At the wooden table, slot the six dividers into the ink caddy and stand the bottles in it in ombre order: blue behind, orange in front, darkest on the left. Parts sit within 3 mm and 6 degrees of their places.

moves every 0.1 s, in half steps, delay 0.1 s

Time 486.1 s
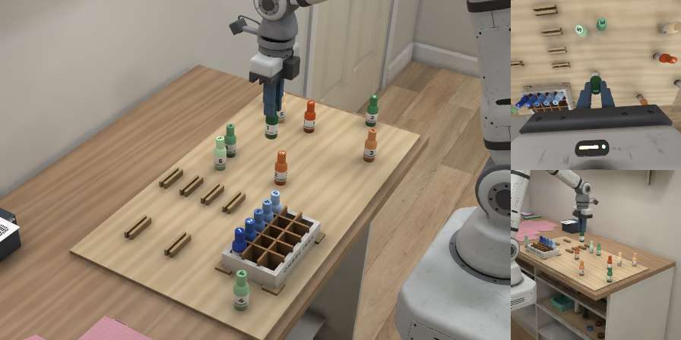C535 R518681551500600501552499585016e593584512

R488498388
R488502388
R486502388
R486502388
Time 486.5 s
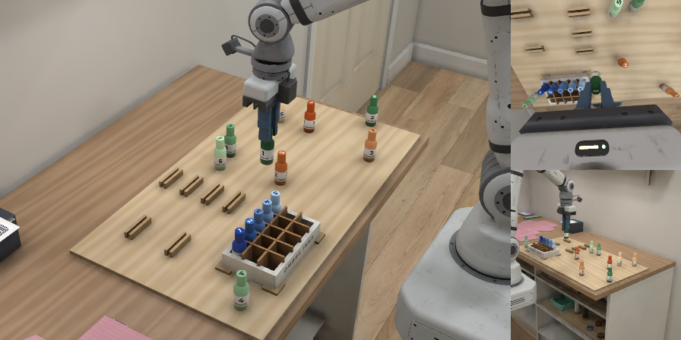C535 R515681527500600501552499586016e596582504

R486500388
R486500388
R486500388
R486504390
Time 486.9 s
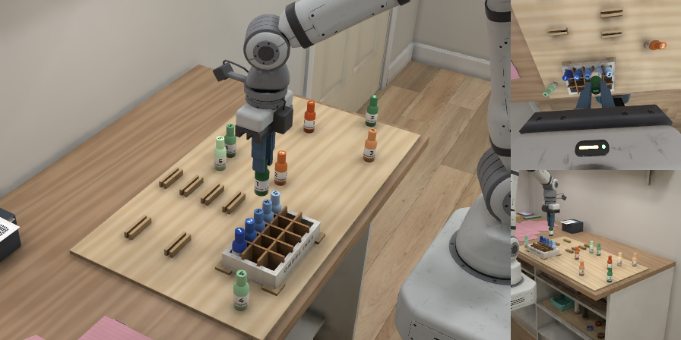C535 R512680502500600501552499585016e596582499

R487512398
R490534424
R493554453
R496556479
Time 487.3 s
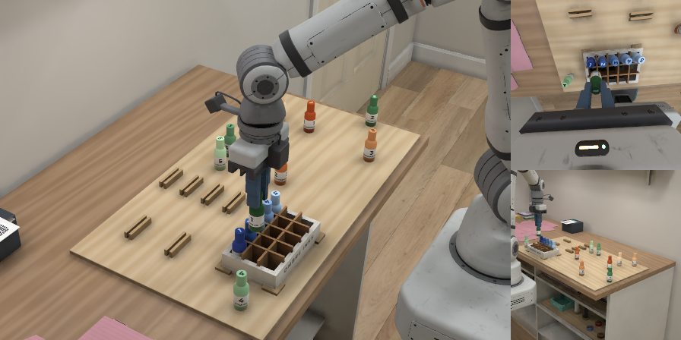C535 R510687486500600500552500586016e591583495

R499544494
R500524500
hold
hold
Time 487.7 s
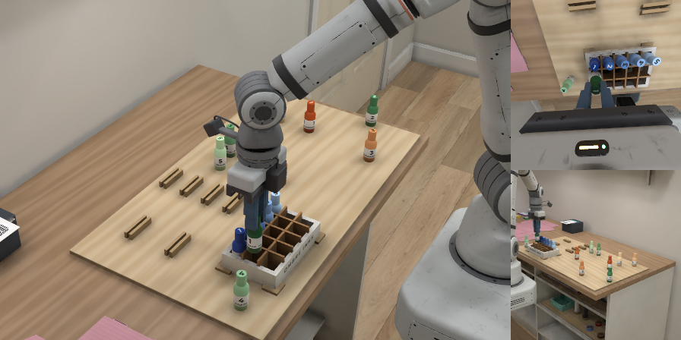C535 R510693485500600500552500586016e588584494

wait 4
R502508498
R504516498
R504520498
R502522500
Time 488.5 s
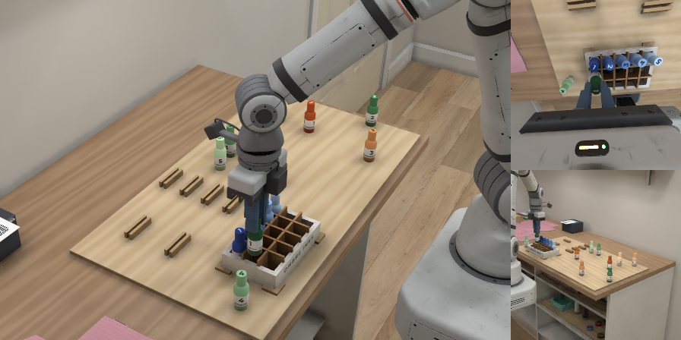C535 R510695485500600500552500586016e587585494

R500528500
R500534500
R500532500
R500526500
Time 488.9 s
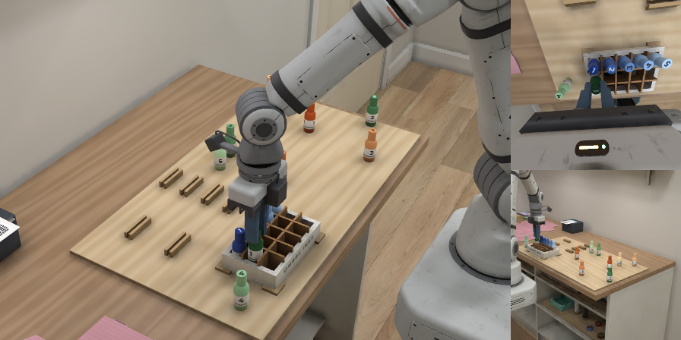C535 R510702485500600500552500586016e583586493

R500514500
hold
hold
R500500500500500500515
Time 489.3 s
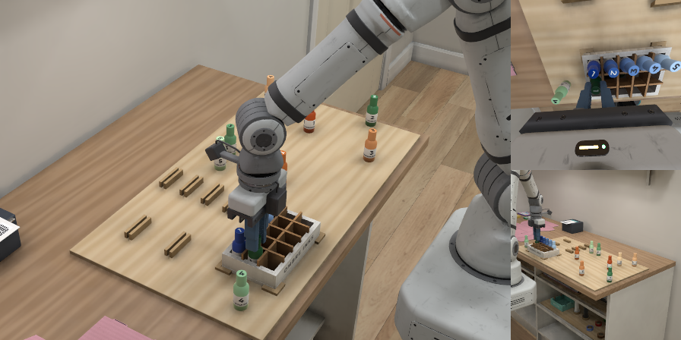C535 R510704485500600500552500586016e582587493

R500500500500500500505
hold
hold
R500488500
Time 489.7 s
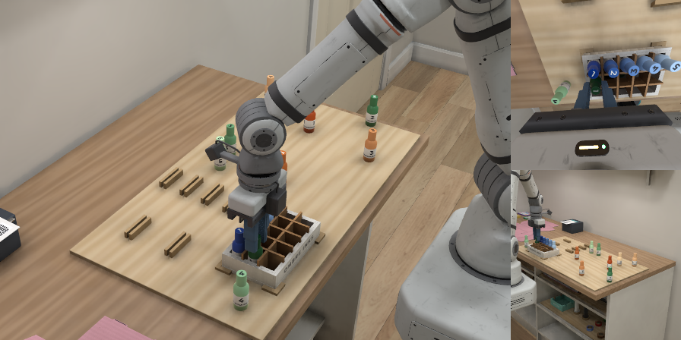C535 R510705485500600500552500586021e582587493

R500468500
R505450509
R514440524
R525448547500500500515
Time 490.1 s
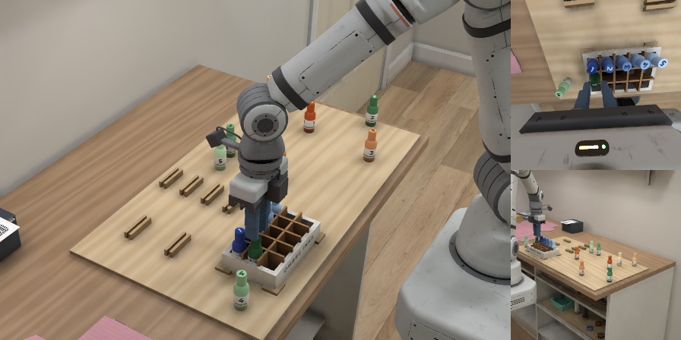C535 R512693488499600500552500586021e588584495

R539470571
R549490588
R552498594
R552500596
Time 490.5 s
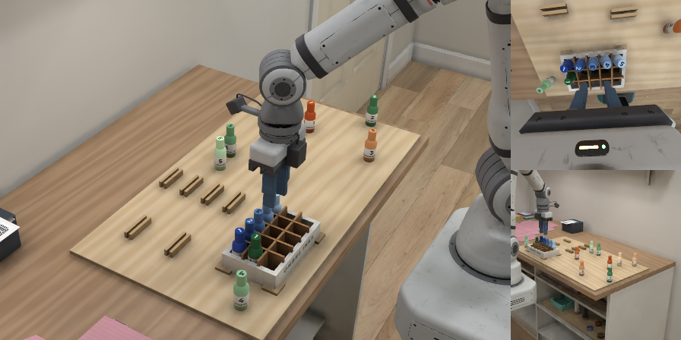C535 R521691504499600500552501586036e599581499

R554500596
R554500596
R554500596
R552502598
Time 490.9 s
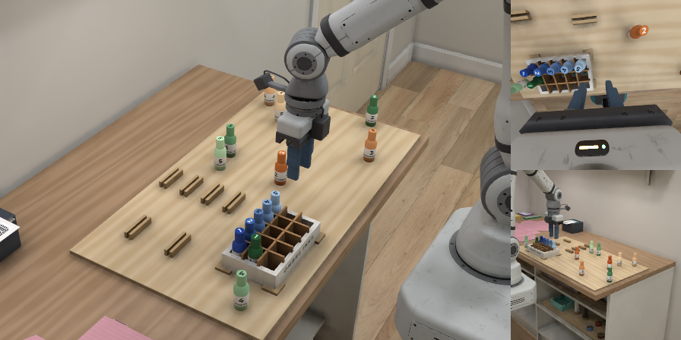C535 R534691528499600499552501586036e606580502

R552500598
R554500596
R554500596
R552500598
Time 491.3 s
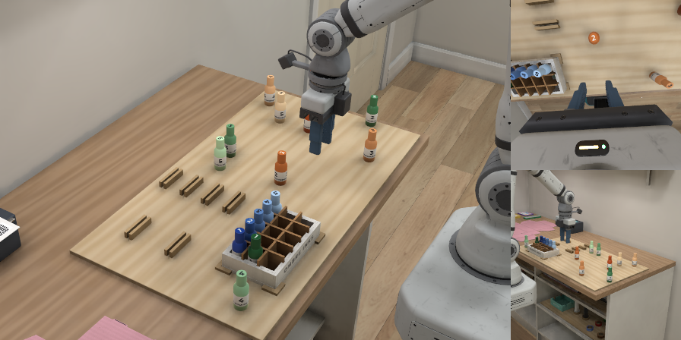C535 R545691546499600499552501586036e609580505

R552500598
R552502598
R554502598
R554500598
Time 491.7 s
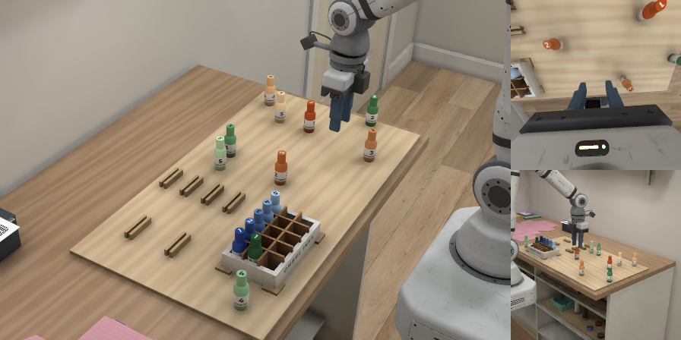C535 R556691567499600499552501586036e608580511

R554500598
R552502598
R552502598
R552500598
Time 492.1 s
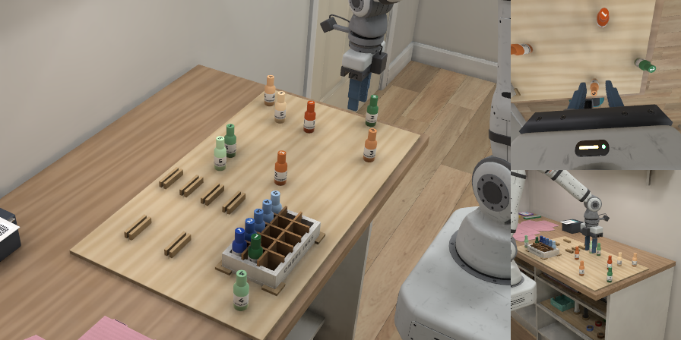C535 R567691587500600499552501586036e607582520

R553500600
R548508592
R540522577
R528532553
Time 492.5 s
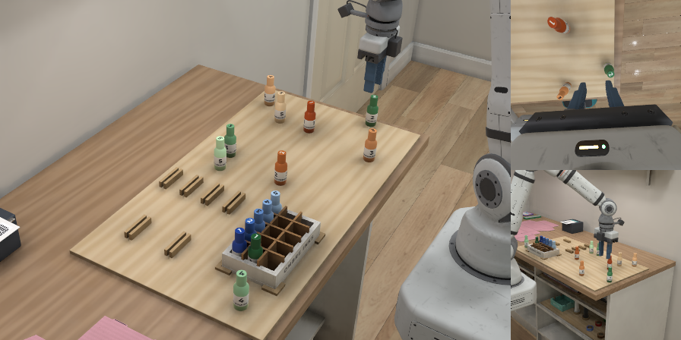C535 R578693606500600500552501585036e607586533

R515538528
R505528509
R500512502
R500502500
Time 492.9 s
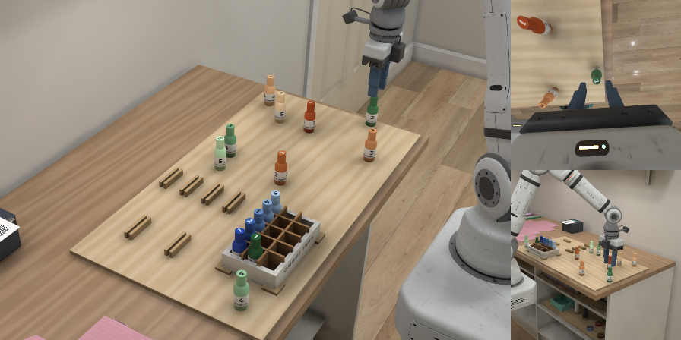C535 R580699610500600500552500586036e606588537

hold
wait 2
R498516502
R498532504
R498536504
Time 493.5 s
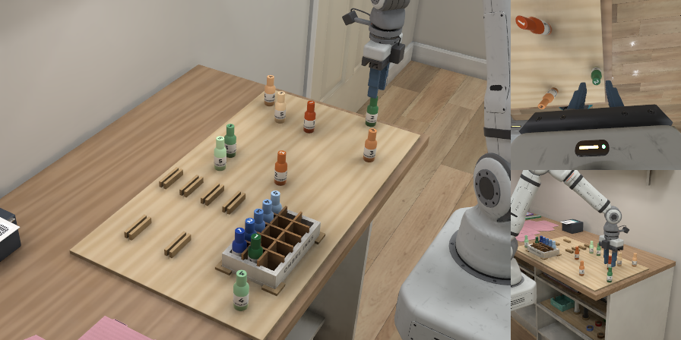C535 R579702610500600500552500586036e605589539

R500530502
R500518500
hold
hold
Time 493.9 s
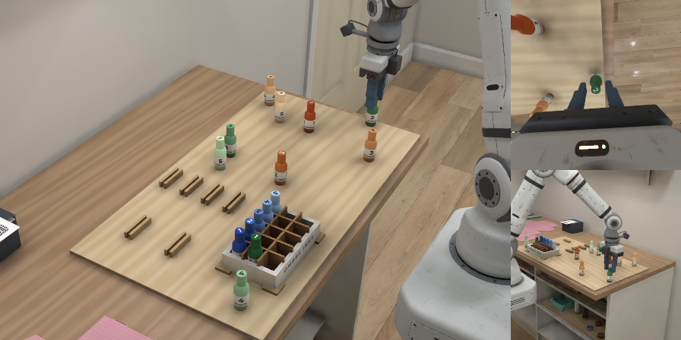C535 R579706610500600500552500586036e604590542

R500498500500500500464
hold
hold
hold
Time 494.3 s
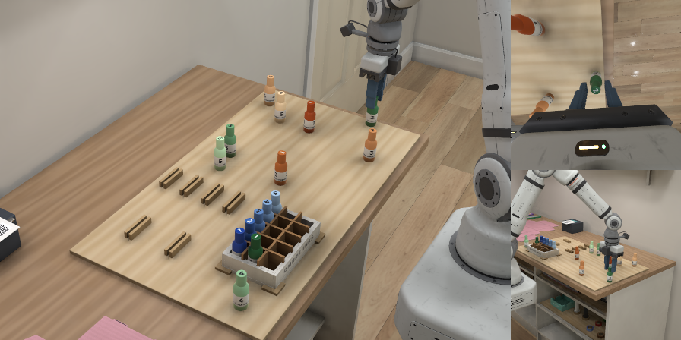C535 R579706610500600500552500586023e604590542

hold
hold
hold
hold
R500478500
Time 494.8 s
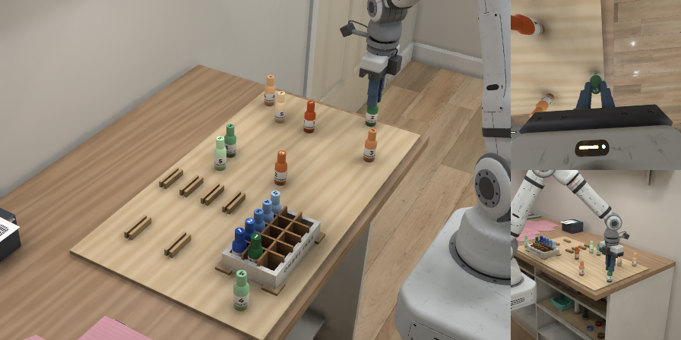C535 R579706610500600500552500586016e604590542

R500452498
R497424492
R492408485
R478410461
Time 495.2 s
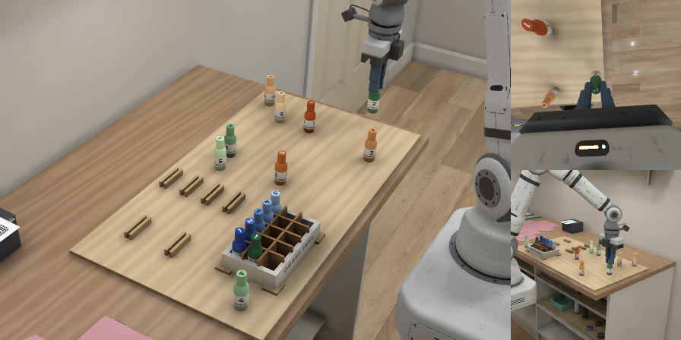C535 R578692609500600500552500586016e607586533

R465428436
R455454417
R450478408
R448494404
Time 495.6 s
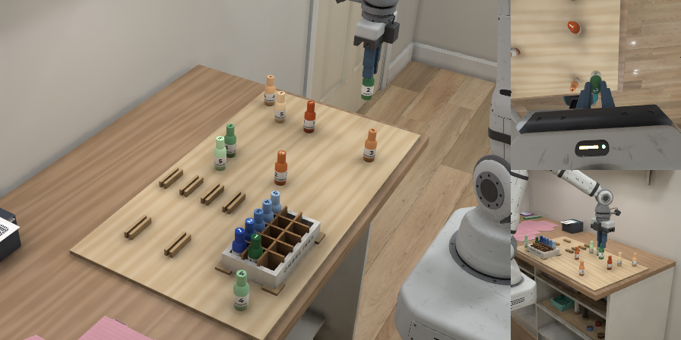C535 R569681592500600501552499586016e609582518

R446500402
R447500400
R447500400
R447500400
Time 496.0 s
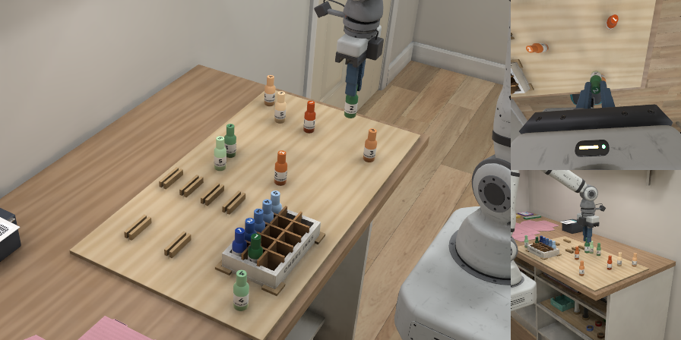C535 R558680571500600501552499586016e612580508

R446500402
R444500401
R444502401
R446502402
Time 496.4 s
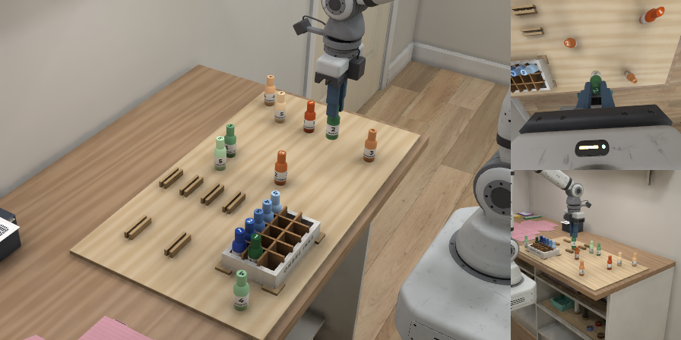C535 R546680550500600501552499586016e614579502

R447502400
R447500400
R444500401
R444502401
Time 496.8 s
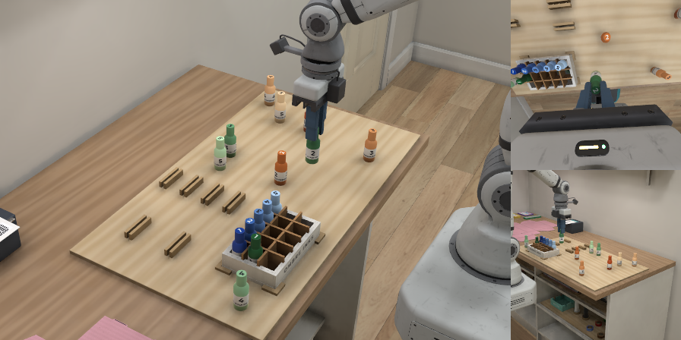C535 R534680528500600501552499586016e612579501

R444502401
R445500399
R447502400
R446504404
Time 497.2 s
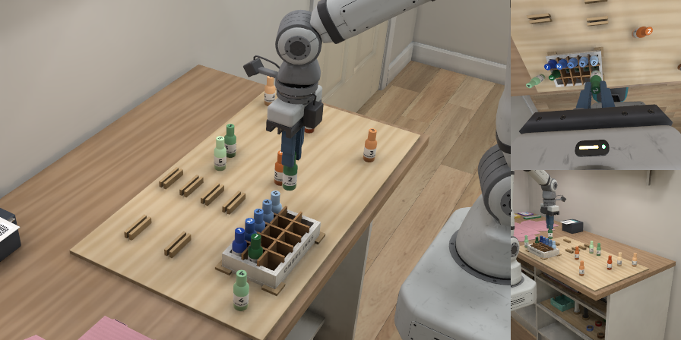C535 R523680507500600501552499586016e606580499

R449512410
R461534431
R476556457
R488556483
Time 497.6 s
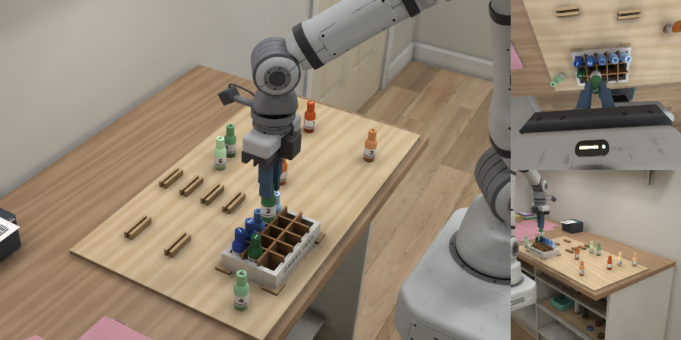C535 R515687492500600500552500586016e595582497

R496544496
R500524500
hold
R500500500
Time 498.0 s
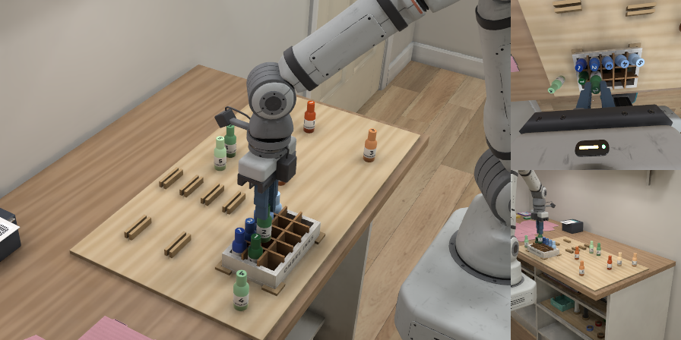C535 R514693492500600500552500586016e592583496

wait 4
R502508498
R502516498
R502520498
R502522500
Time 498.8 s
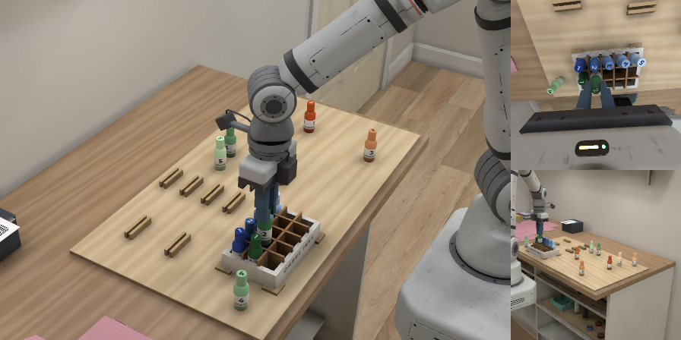C535 R514695491500600500552500586016e590583496

R502528500
R500534500
R500532500
R500526500
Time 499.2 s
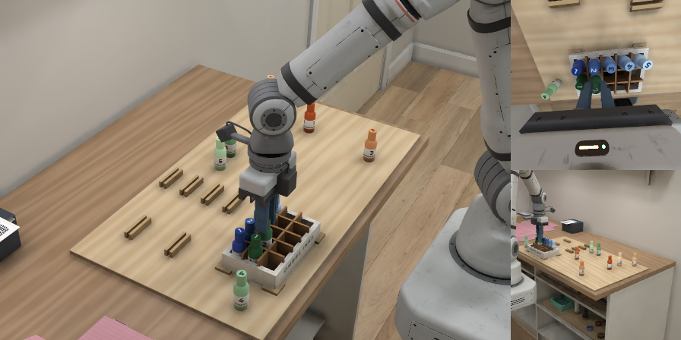C535 R515702491500600500552500586016e586585496

R500514500
hold
hold
R500500500500500500515
R500500500500500500505
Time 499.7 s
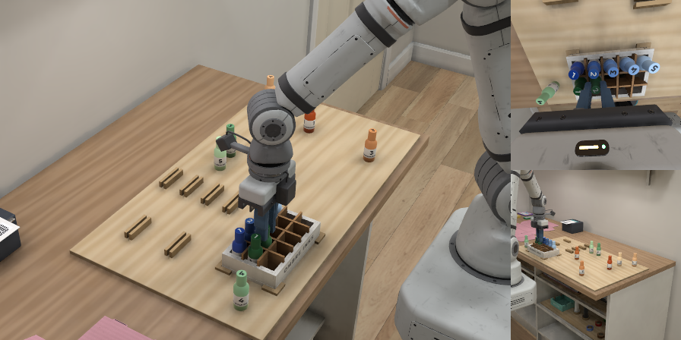C535 R515704491500600500552500586016e585585496

hold
hold
R500488500
R500468500
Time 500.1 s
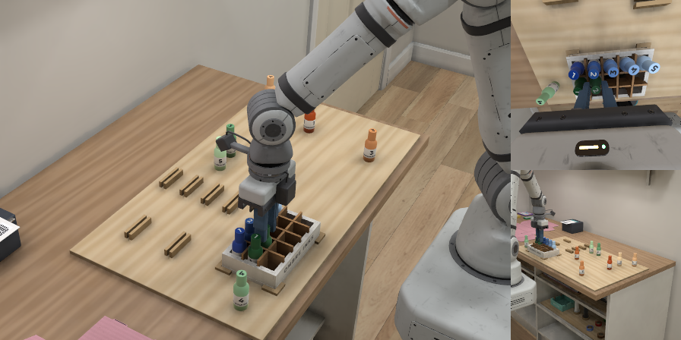C535 R515704491500600500552500586021e586585496

R499454512
R495450532
R488462559500500498515
R483482585
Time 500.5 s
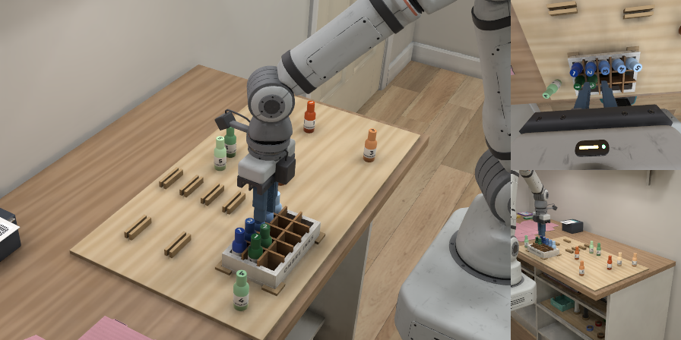C535 R513694498500600500552500586021e590583498

R479498602
R478500606
R478500606
R478500608
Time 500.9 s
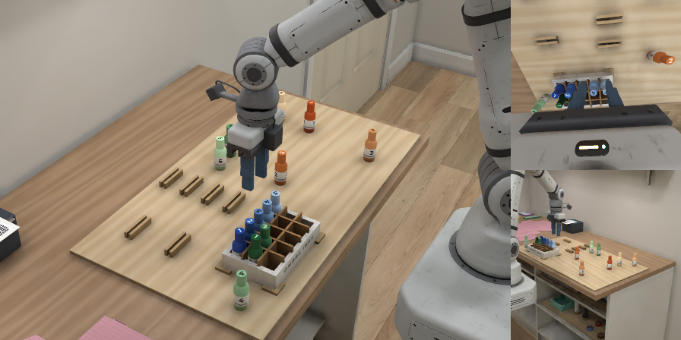C535 R509693521500600500552500586036e586585505

R478502608
R478500608
R480500608
R480502608
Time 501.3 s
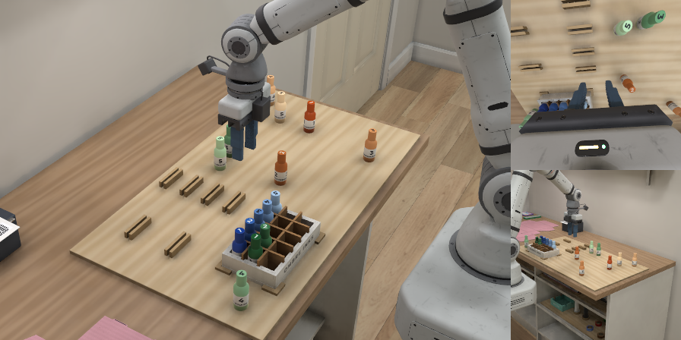C535 R504693544501600500552500586036e579589514

R478502606
R478500606
R479502598
R483510585500502502500
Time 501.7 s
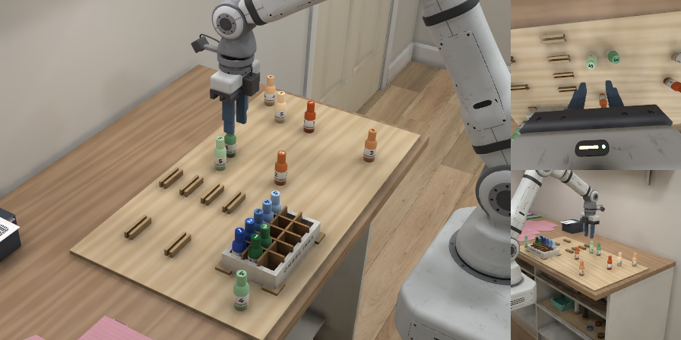C535 R500694567501600500552500586036e572595525

R488518559
R495524532
R499522512
R500512502
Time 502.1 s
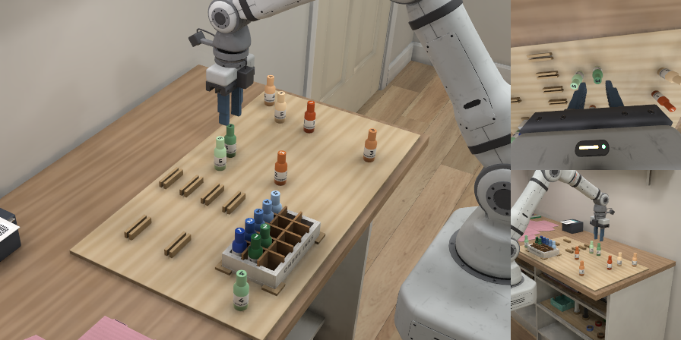C535 R498698575500600499552501585036e569599531

hold
hold
hold
hold
R502516502
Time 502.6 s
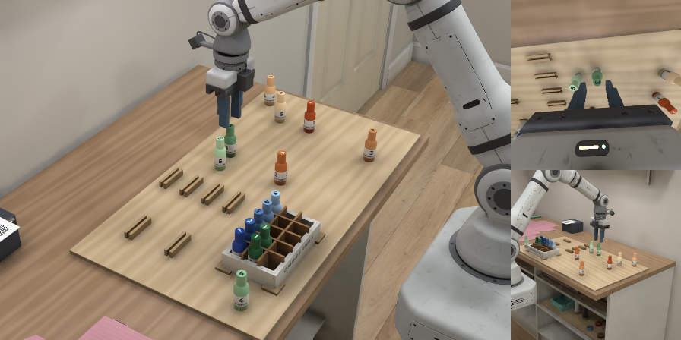C535 R498699575500600500552500585036e569600531

R501532506
R502536504
R500528502
R500516500
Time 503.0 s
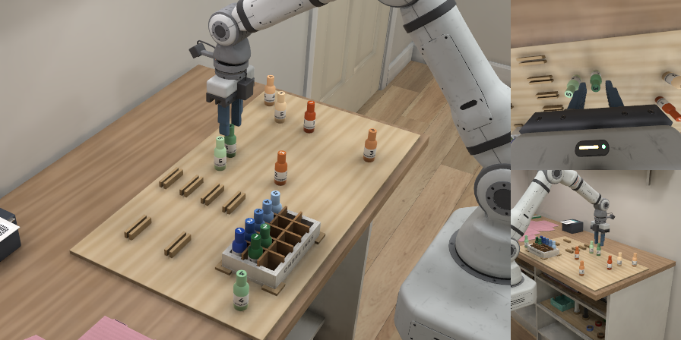C535 R498705576500600500552500585036e567602532

hold
hold
R500498500502500500464
hold
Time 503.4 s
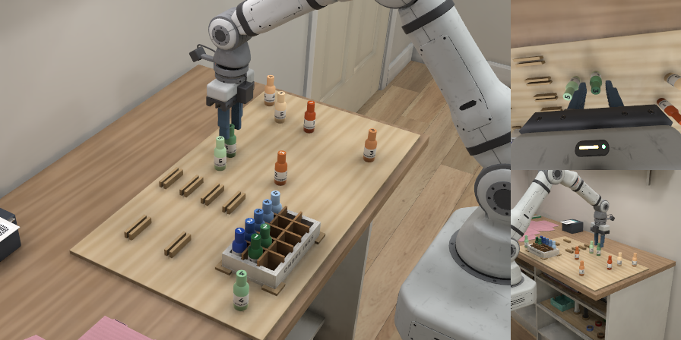C535 R498706576500600500552500585036e566602532

hold
hold
hold
hold
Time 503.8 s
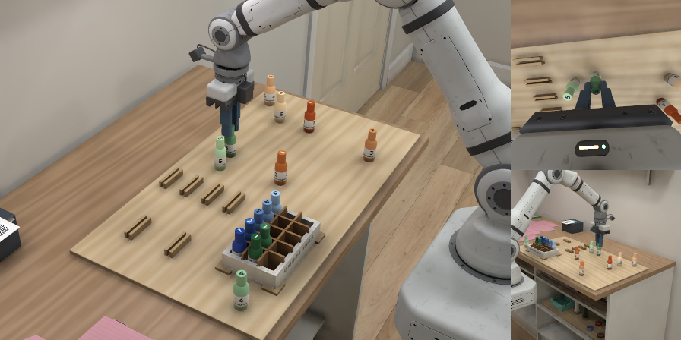C535 R498706576500600500552500585016e566602532

hold
hold
R502480500
R502456498
R503428494
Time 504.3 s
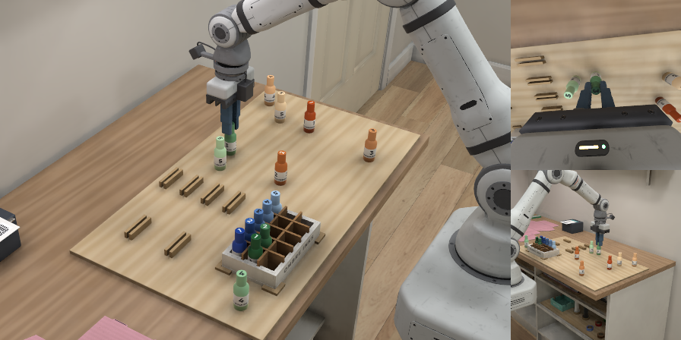C535 R499702576500600500552500585016e568600531

R502412484
R508412463
R517424439
R523450418
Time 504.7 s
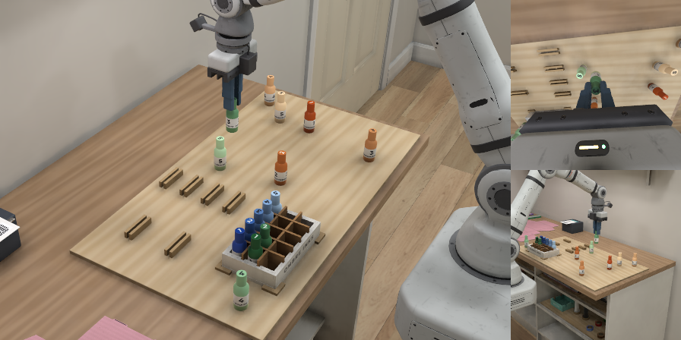C535 R500684569500600501552500585016e576593524

R524474404
R525490398
R527496396
R527498396
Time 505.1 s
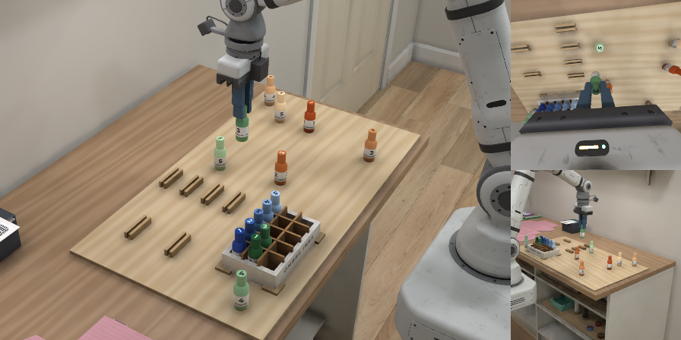C535 R506681547500600501552499585016e585587513

R527500396
R527500396
R525498396
R525498396
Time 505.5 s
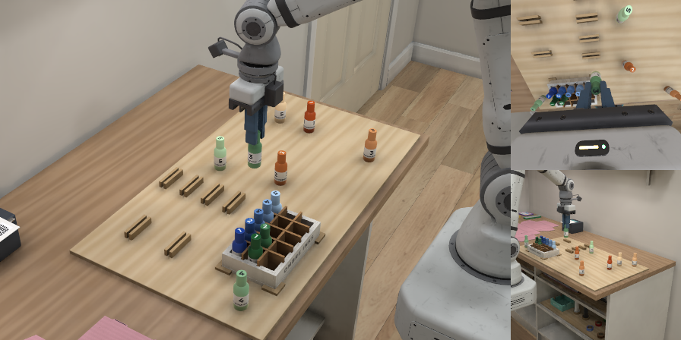C535 R511680524500600501552499585016e594583504

R527500398
R527504402
R524512410
R515534433
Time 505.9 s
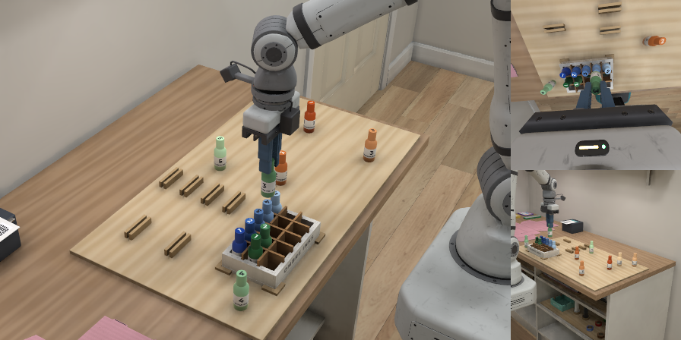C535 R517682503500600501552499585016e600581499

R508554461
R504554484
R502540496
R500520500
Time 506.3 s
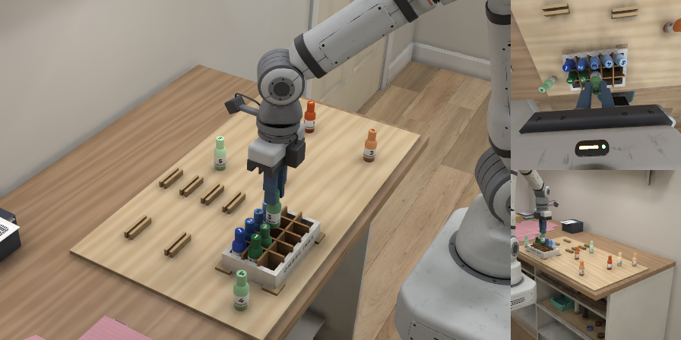C535 R518692498500600500552500585016e596582498

R500506500
R500500500
hold
hold
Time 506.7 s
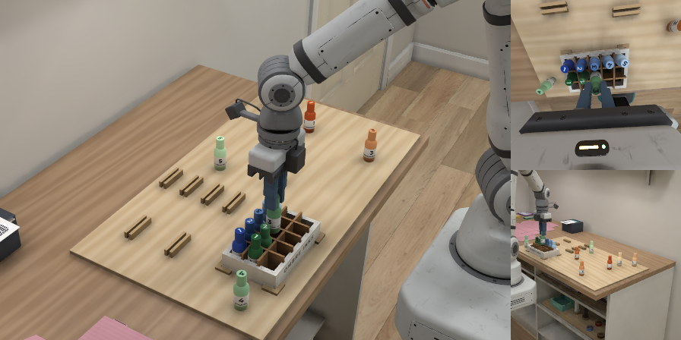C535 R518693498500600500552500585016e595582498

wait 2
R500508500
R500516500
R500520500
R502522500
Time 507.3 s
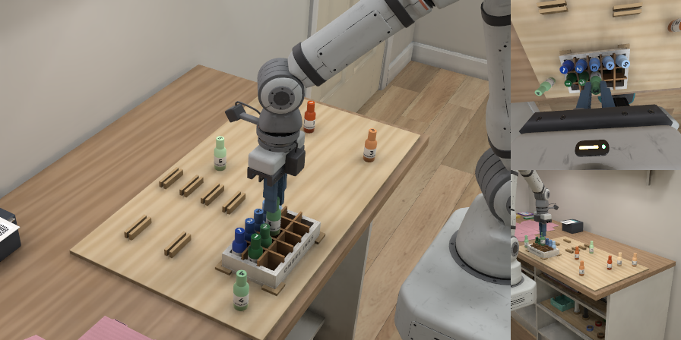C535 R518695498500600500552500585016e593583498

R502528500
R500534500
R500532500
R500526500
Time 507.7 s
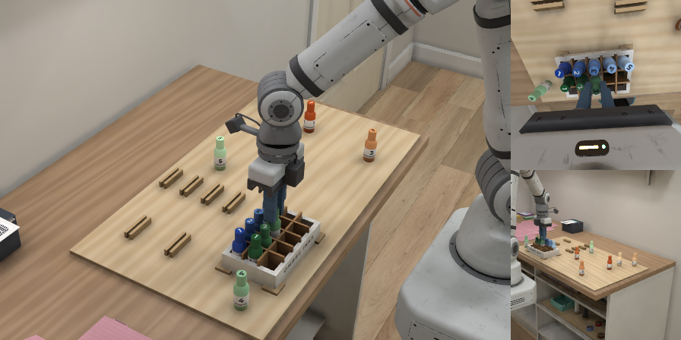C535 R518702498500600500552500585016e589584498

R500514500
hold
hold
R500500500500500500515
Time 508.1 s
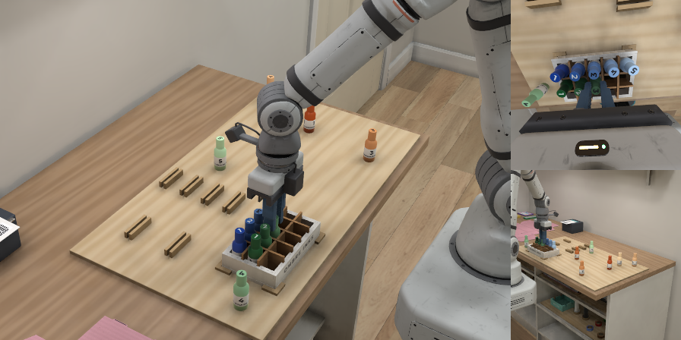C535 R518704498500600500552500585016e588584498

R500500500500500500505
hold
hold
R500488500
R500466500
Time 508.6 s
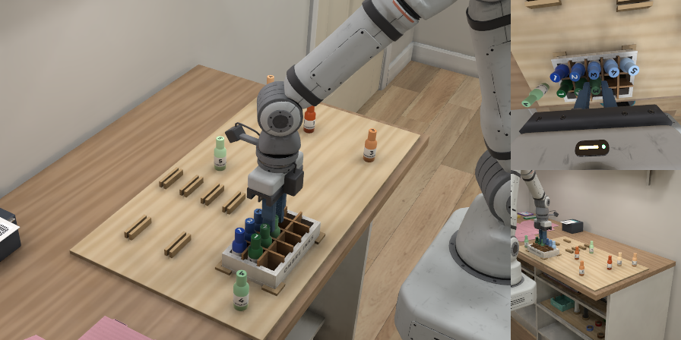C535 R518704498500600500552500585021e589584498

R497444492
R490428477
R481438450500500498515
R468464422
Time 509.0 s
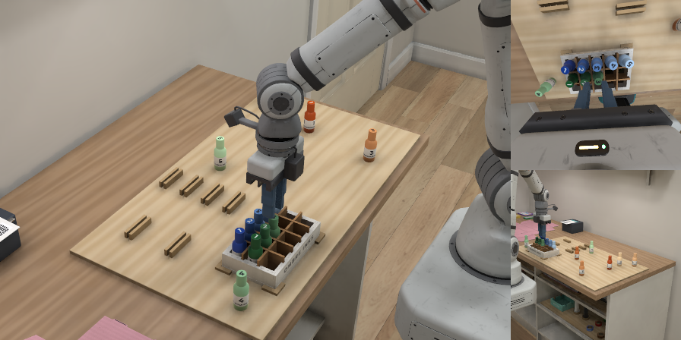C535 R517692495499600500552500585021e595582497

R458488403
R457498395
R462512403
R468534420
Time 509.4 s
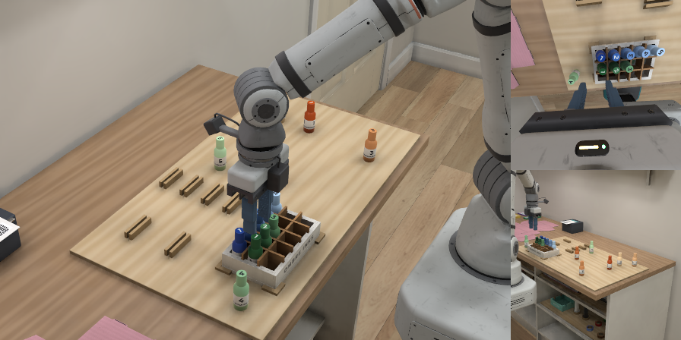C535 R508689474500600501552499585036e586585490

R478546445
R489546473
R497532492
hold
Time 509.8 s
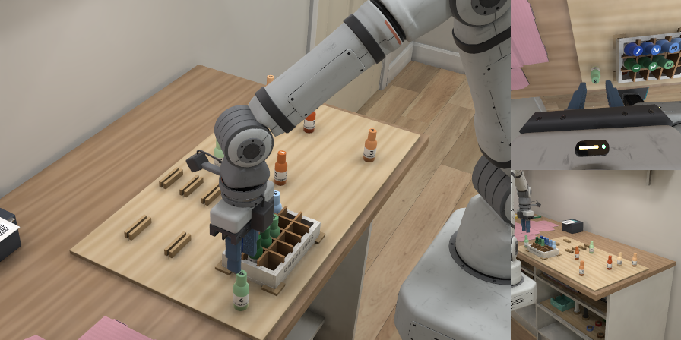C535 R504698464501600501552499585036e579589486

R500502500
hold
hold
hold
R500516502
